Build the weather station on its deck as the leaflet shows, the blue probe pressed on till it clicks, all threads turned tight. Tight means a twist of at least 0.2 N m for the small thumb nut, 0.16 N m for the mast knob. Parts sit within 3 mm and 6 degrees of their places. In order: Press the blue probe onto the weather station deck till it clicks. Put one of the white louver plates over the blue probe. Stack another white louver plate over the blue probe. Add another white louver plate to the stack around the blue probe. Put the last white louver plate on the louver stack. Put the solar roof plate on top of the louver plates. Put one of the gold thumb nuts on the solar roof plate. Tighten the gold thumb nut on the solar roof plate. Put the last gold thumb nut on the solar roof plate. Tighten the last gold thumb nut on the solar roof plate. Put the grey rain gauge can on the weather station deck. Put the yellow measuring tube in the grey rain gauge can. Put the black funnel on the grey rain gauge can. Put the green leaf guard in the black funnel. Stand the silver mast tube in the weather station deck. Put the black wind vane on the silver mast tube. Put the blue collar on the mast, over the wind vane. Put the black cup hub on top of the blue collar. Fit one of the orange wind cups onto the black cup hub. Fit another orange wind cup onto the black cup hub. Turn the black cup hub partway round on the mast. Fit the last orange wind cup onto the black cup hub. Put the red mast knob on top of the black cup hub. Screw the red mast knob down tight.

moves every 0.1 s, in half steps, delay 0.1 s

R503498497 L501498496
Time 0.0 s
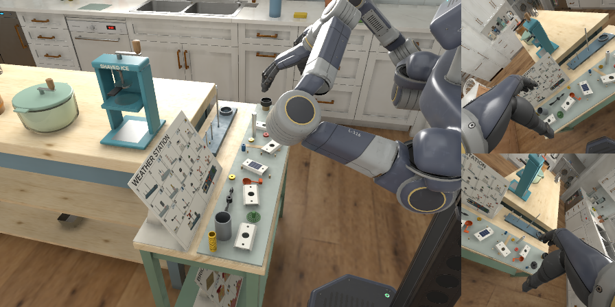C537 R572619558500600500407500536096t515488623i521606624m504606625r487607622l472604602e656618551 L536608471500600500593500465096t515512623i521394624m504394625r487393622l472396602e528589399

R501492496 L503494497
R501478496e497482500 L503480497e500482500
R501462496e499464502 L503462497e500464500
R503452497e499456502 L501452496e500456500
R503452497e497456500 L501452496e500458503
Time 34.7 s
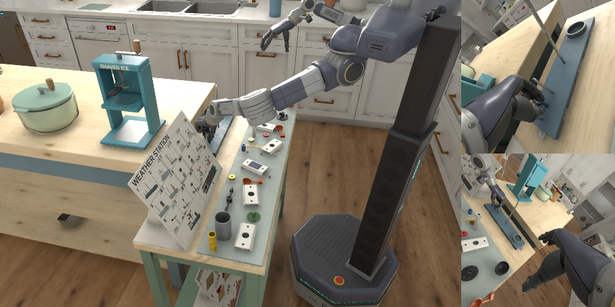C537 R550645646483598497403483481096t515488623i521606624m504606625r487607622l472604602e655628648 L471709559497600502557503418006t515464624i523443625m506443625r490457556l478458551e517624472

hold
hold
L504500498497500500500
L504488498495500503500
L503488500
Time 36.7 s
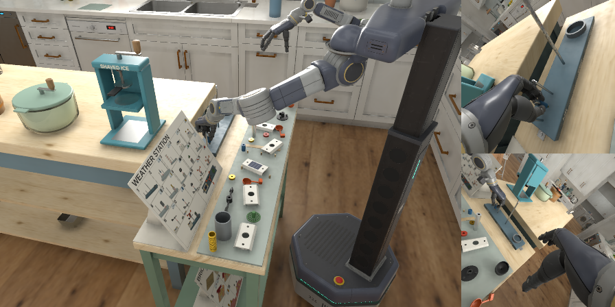C537 R550645646483599497403483481096t515488623i521606624m504606625r487607622l472604602e655628648 L471709560497600501557502418006t515464624i523443625m505443625r490457556l478458551e517624473

hold
L501502498t502485495m500504498
hold
hold
L503506497503500500500
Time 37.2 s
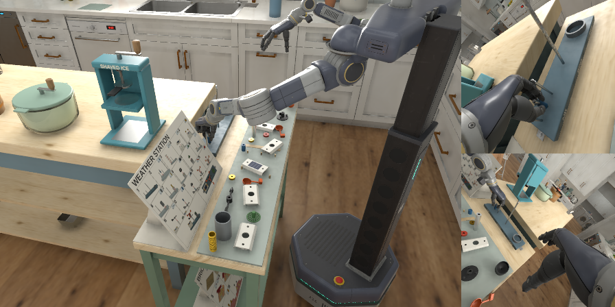C537 R550645646483598497403483481096t515488623i521606624m504606625r487607622l472604602e655628648 L472709560497600501557502418006t515464624i523443625m505443625r490457556l478458551e517624474

L503512497
L501514498501500498500
L501516498e497506513
L501518498
L503522497
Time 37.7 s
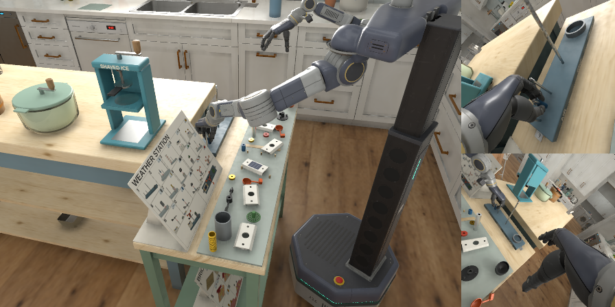C537 R550645646483598497403483481096t515488623i521606624m504606625r487607622l472604602e655628647 L472711560498600502556503418006t515464624i523443625m505443625r490457556l478458551e517625474

L503526497
L503528497
L503526497
L501516498t502484494i499507498m501506498
L501506498
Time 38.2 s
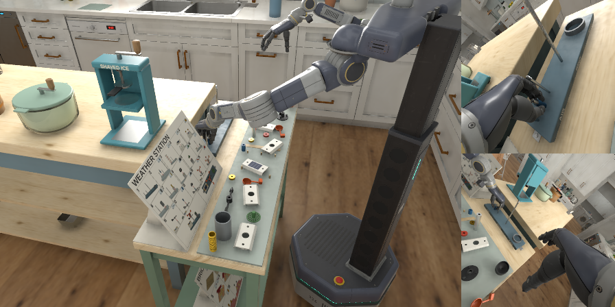C537 R550645646483598497403483481096t515488623i521606624m504606625r487607622l472604602e654628647 L472713560498600503556504418005t515464624i523444625m505444624r490457556l478458551e517627475

L501498498
L503496500
hold
hold
hold
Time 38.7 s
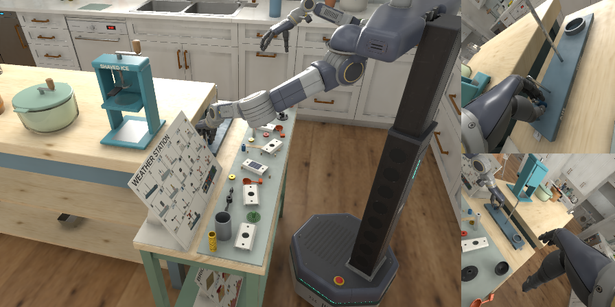C537 R550645646483599497403483481096t515488623i521606624m504606625r487607622l472604602e654628647 L472712560498600502556503418006t515464624i524443625m506443625r490457556l478458551e517626474

Lt501490497i498505498m500505498
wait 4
L504496498
hold
Lt501488496i499506498m499506497
Lt501487495i499507497
Lt501489496i499506498
Lt501491497i499505498m500504497
Lt500497499i499502499m500501499
L503496500500502500500t500501500i500499500m500499500
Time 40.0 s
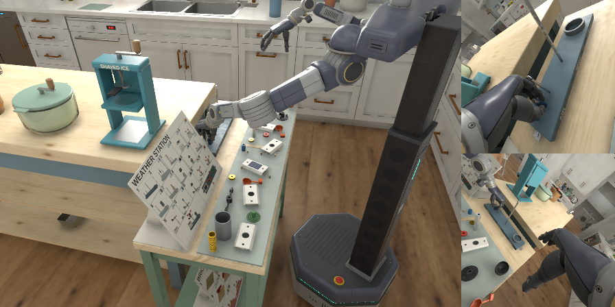C537 R550645646483599497403483481096t515488623i521606624m504606625r487607622l472604602e655628647 L472712560498600502556503417006t515464624i524443625m505443625r490457556l478458551e517626474

Lt500502500i500498500m500498500
L503490500500498500500t500503500i500497500m500497500
L503462500t500504500i500496500m500496500
L503434500t500506500i500494500m501494500r500502504l500502504e492458491
L503424497r500501504l500501503e493450486
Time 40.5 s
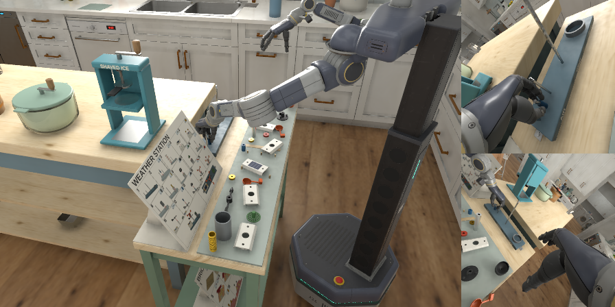C537 R550645646483599497403483481096t515488623i521606624m504606625r487607622l472604602e655628647 L472709560498600502557503418014t515468624i524439625m505439625r490457556l478458551e517624473

L503434497r500502507l501502506e496460489
L503462500r500500504
Lr500500503l500500503
L503498500r500500502l500500502
Lr500500502
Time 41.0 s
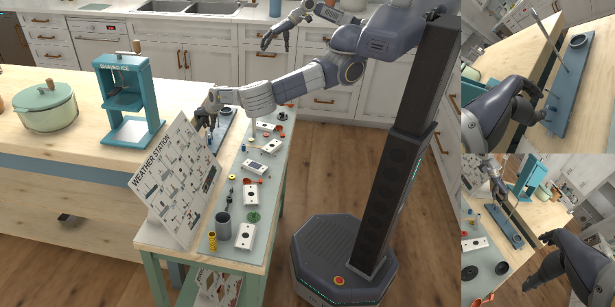C537 R550645646483599497403483481096t515488623i521606624m504606625r487607622l472604602e655628647 L472696560498600502557503418023t515472624i524434625m506434625r490459563l479461557e516616470

Lr500501502
Lt500504501i500494502m500497501r500501503
Lt500516503i499481503m500487503r500503513l501501504
Lt500530502i498469501m499473503r498488541l501500526
Lt500533498i497470497m498468500r497461553l497477546
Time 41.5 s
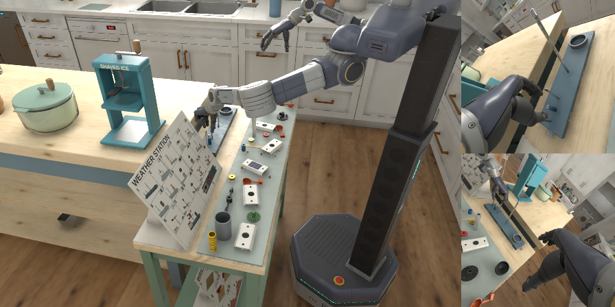C537 R550645646483599497403483481096t515488623i521606624m504606625r487607622l472604602e655628647 L472696560498600502557503418044t515482626i524421628m506426627r490462574l479462562e516616470

Lt501524496i498480496m498474498r497435539l491443540
Lm499485497r499452515l492438516
Lr501475500l496462498
Lr500488498l501486495
L504494498t500496501i500504501m500504500r500501499l501506503
